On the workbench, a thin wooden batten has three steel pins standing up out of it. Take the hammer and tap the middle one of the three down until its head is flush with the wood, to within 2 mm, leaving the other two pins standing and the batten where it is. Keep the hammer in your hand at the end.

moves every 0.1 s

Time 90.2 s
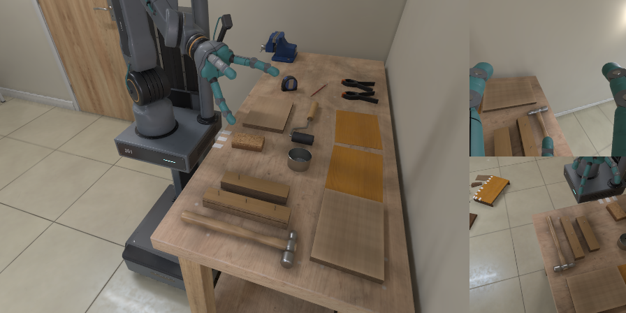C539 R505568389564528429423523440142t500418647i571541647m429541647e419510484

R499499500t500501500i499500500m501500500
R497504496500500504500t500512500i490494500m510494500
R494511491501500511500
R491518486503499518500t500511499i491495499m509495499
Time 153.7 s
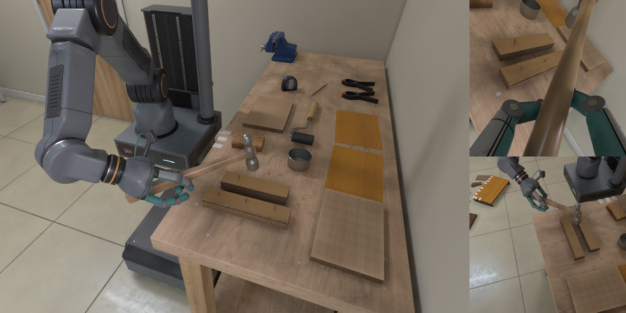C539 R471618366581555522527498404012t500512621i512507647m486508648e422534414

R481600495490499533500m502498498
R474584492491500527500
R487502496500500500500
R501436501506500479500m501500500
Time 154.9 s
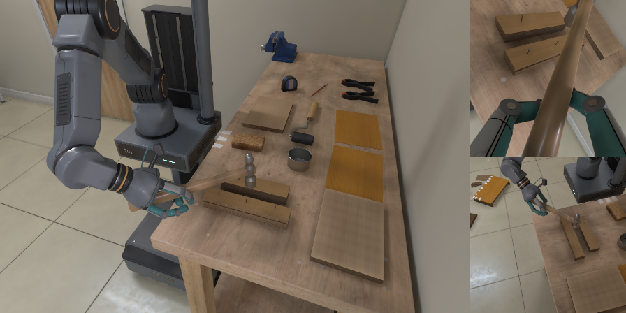C539 R469630365573566520528498404010t500511623i512507647m488507647e423536412

hold
R507472503504501489500
R514450505506501482500
R514449505506501482500
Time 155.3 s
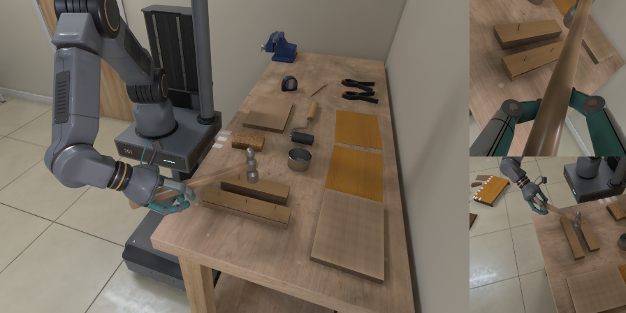C539 R471624366577560521527498404010t500512622i512507647m488507647e423535413

R506475502503500490500
R488539496497500512500
R471600491490500533500
R475587493491500529500
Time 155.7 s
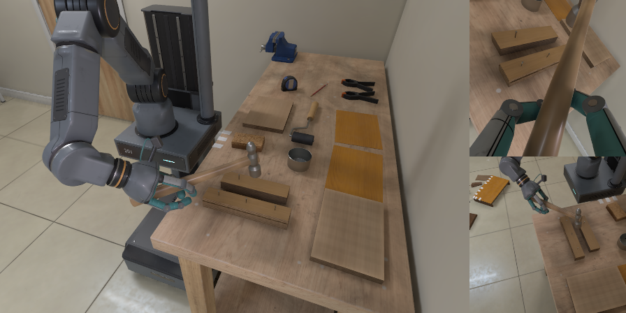C539 R470629365574564520527499404010t500512622i512507647m488507647e423536412

R498502501500500500500m500499499
R520420508508500472500
R522409509509500469500m499499498
R511450505505500482500i500499500
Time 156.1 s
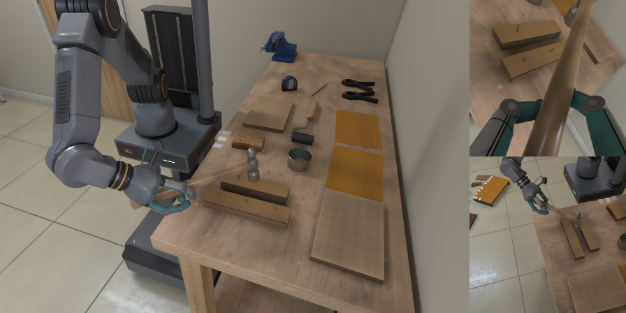C539 R472623366578559521527499404010t500512622i512507647m489507646e423535413

R489532497497500509500m498499500
R471600491489500533500m498500502
R477579493492500526500
R501492501501500497500
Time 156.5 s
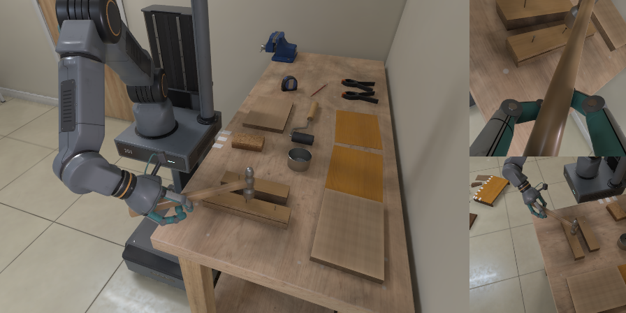C539 R468636365569570519528498404011t500512622i512507647m487506646e425538409

R521414508509500471500m503500500
R522409509509500470500m505500499
R510456505504500484500m506500498
R487540497496500512500
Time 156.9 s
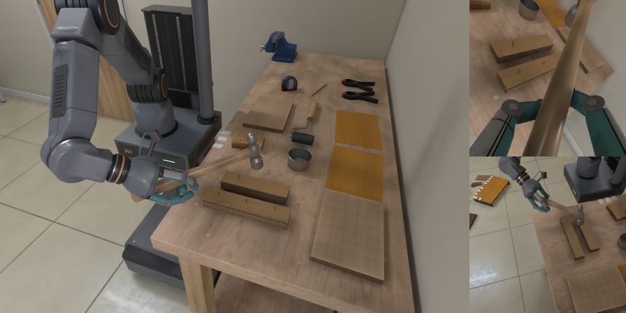C539 R473619367580555522527499404009t500512622i512506647m490507646e423534414

R470604491489500534500m502500499
R479572494493500524500m498499500
R504482502502500493500
R522411508509501470500m495500502
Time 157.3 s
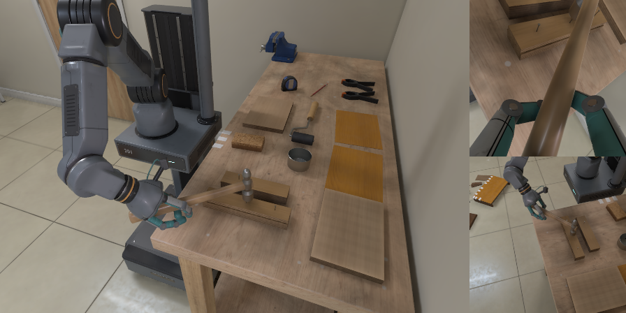C539 R467639365567572518528499404009t500513620i512506647m491506646e424538410

R521411508509501470500m493500502
R507464504504500487500m492501502
R485547496495499514500
R470606490489499535500m498500501
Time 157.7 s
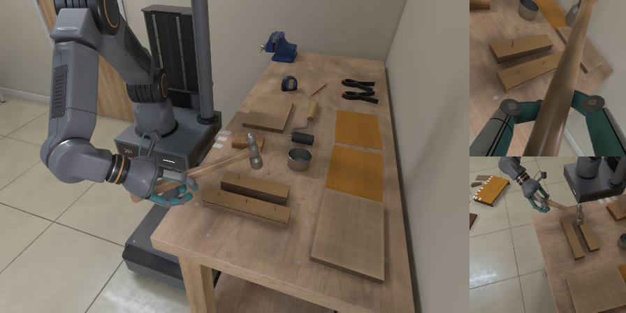C539 R472623366578558521527499404013t500512622i512506647m483507648e423535413

R480566494493500522500m504500500
R504477502502500492500
R513433506506501478500m507499497
R506458504504500486500m508498496
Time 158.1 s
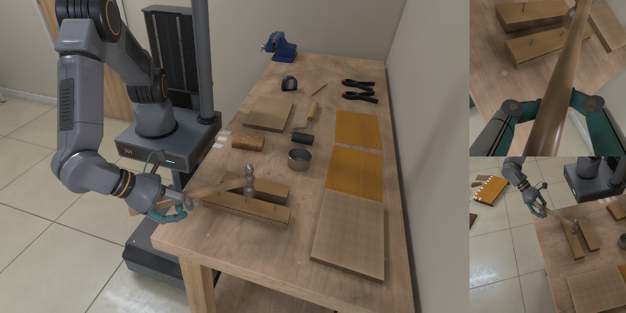C539 R468635365570569519528499404011t500512622i512506647m486508648e424536411

R497495500501500497500m508497495
R494512498
Rm500499500
Rm494500503
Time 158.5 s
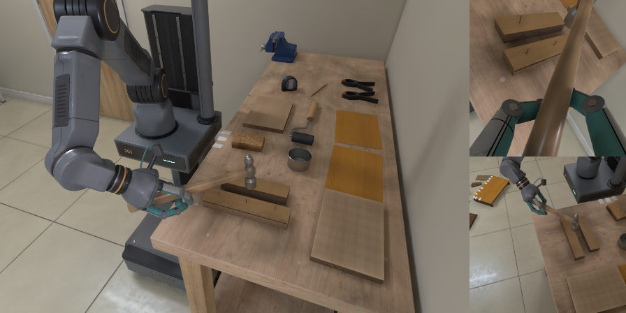C539 R469630365573565520527498404006t500512622i512506647m494505643e423537411

R499498502500500499500
hold
R499497501
R501492502501500496500
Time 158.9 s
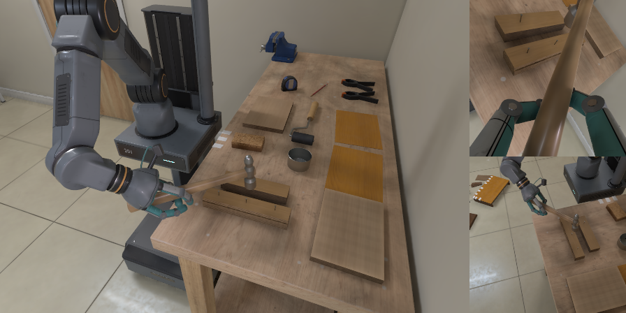C539 R469630365573566519527498404009t500512622i512506647m489506646e423536412

R509470504504500488500
R516450507506499481500
R514453507505499482500
R505481503502499492500
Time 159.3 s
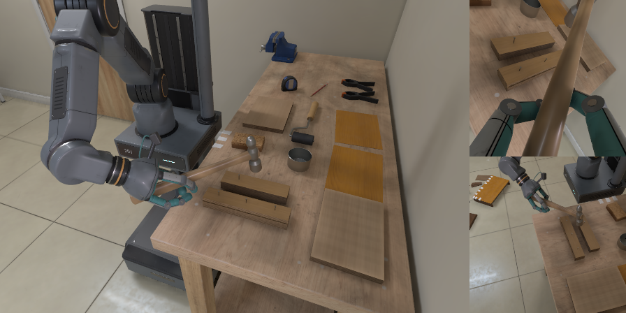C539 R473619367580555522528499404009t500511623i512506647m488506646e423534413

R486545497495500514500
R470604491489500535500
R476581493491500527500
R499496501501500498500m500502501
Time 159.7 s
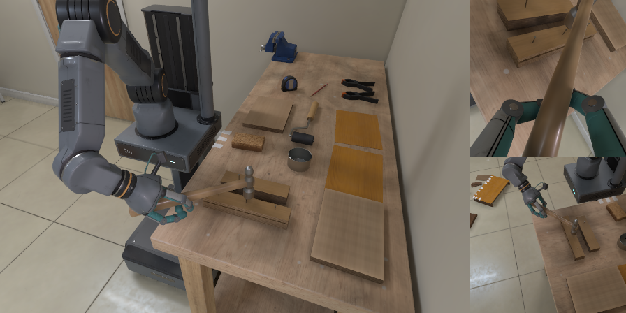C539 R467640365566573518528498404010t500512621i512506647m488506646e425538409

R520417508509501472500m500503501
R522410509510501469500m500504501
R512451505505500483500
R490533497497500509500m499500500
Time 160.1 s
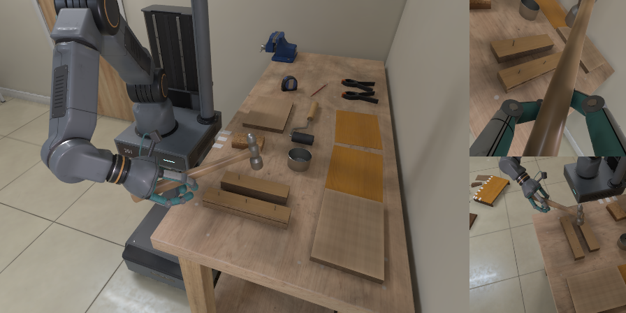C539 R472620367580556522527499404011t500512622i512506647m489509647e423534414

R472601491489499533500m499498499
R477581493491500526500
R500495501500500498500
R520415508509500472500m501498500
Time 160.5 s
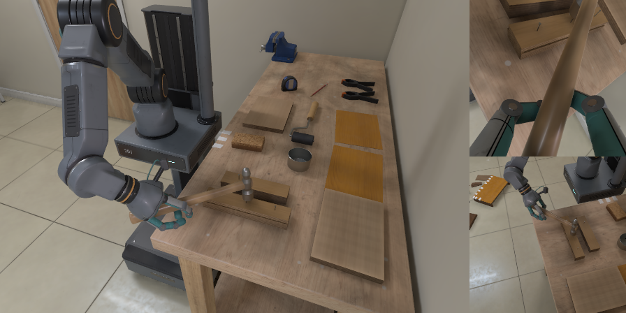C539 R467641365565574518528498404011t500513620i512506647m488508646e425538409

R522408509510500469500
R511450505505500482500m501497501
R489532497497500509500m501498501
R471600491489500533500
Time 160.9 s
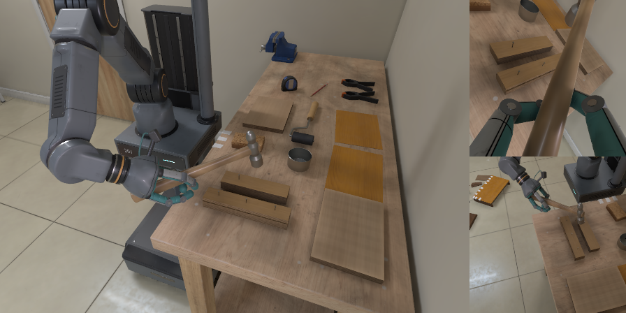C539 R472621366579557522528498404009t500512622i512506647m489506647e423535413

R477580493492500527500m501500499
R500495501501500498500
R520415508509500472500m499502499
R522408509509500469500m497503499
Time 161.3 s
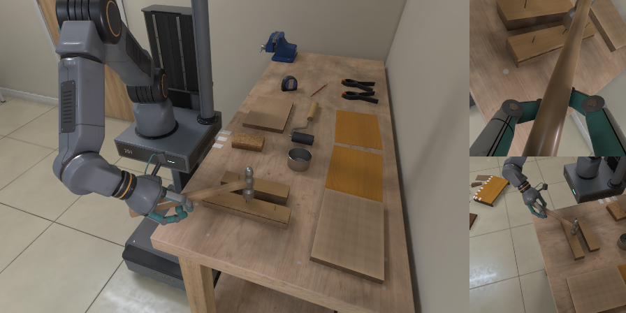C539 R469632365572566520528499404009t500512622i512506647m490506646e424537411

R511450505505500483500m496504499
R490533497497500509500m496503500
R472601491489500533500m497501501
R477580493491500526500m500499502
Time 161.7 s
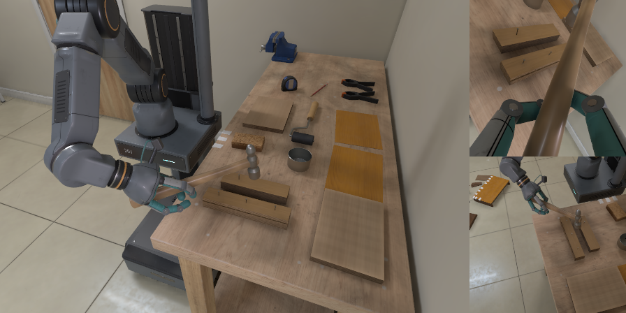C539 R469631365573565520528498404013t500512622i512506647m486510646e424537411

R499495501500500498500
R520415508509500472500m505496500
R522408509510500469500m507495498
R511450505505500482500m508494497
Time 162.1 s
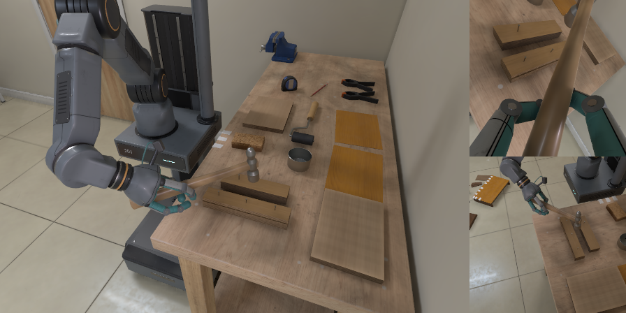C539 R471627366575562521528498404010t500512622i512506647m488507647e423535413

R489533497497500509500m506495497
R471601491489500533500m502497499
R477580493492500527500m496501501
R500495501501500498500
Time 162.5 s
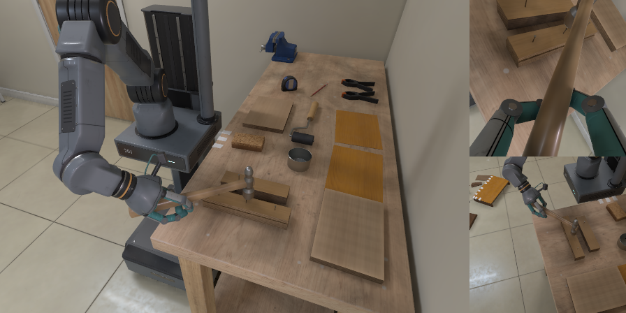C539 R467640365566573518528498404006t500512621i512506647m493503645e425539409

R520415508509500472500m493506502
R522408509509501469500m492507502
R512450505505500482500m492508502
R490532498497500509500
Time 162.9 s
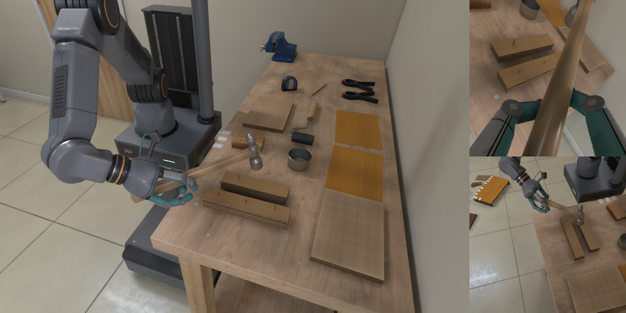C539 R472620367580556522528499404012t500512622i512506647m486509647e423534414

R471600491489500533500m499501501
R476579493491500527500m505495499
R498495500500500498500
R513436505506500479500m504496499
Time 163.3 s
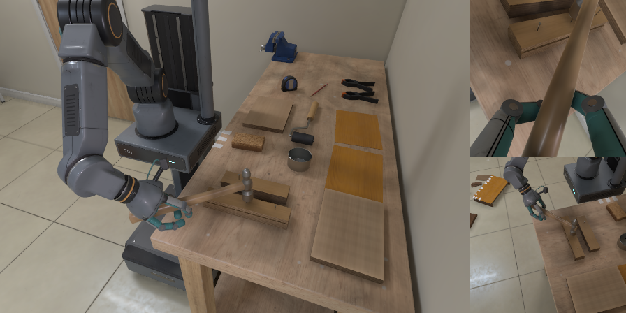C539 R467641364565574518528498404014t500513620i512506647m485510648e425538409

R508451504505500483500m500499501
R499487501502500495500m497501502
R494510499m496501501
Rt500502497
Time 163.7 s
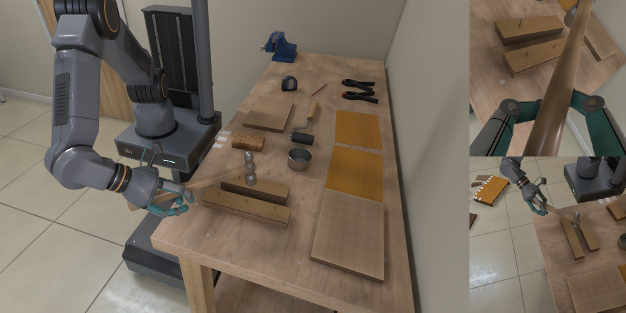C539 R469629365574564520528498404012t500511622i512506647m485509649e423536411

R498502501500500500500
hold
hold
R508472504502500489500
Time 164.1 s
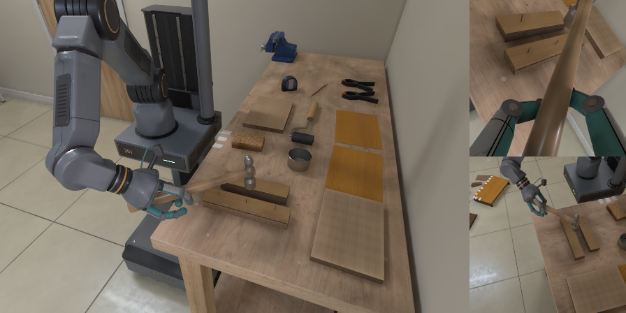C539 R468630365573566520528498404013t500512622i512506647m483509649e423536411

R516451506505501481500
R516450506505501481500
R507476503502501490500
R488539497496500512500
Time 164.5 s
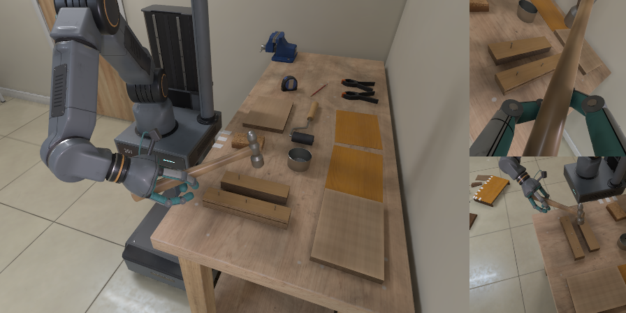C539 R473618367581554521527498404014t500512622i512506647m483509649e423534414

R471600492489500533500
R474587493491500529500
R497506500499500501500
R519422507508500473500
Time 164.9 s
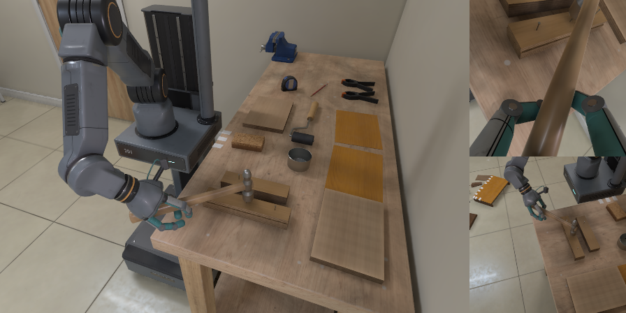C539 R467640365566573517528497404014t500512621i512506647m483509649e425538410

R523408509509500469500m501498500
R513444506506500480500m501499500
R491525498498500507500
R472596492490500531500
